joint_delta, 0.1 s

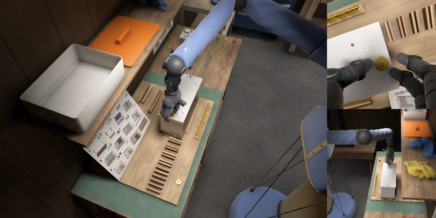R joints 105 30 -119 98 -67 9 98, 797 -169 232, 0 0 -100, 53 85 0, 35, tips 0 -27 176, 15 36 180, -15 25 178. Torso joints 900. Base. Camera 660 635 1332, 13 -59 -79, -98 -21 -1

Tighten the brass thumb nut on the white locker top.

R518494469507530507260494t500500500i500490498m500500500 T502 B500500500
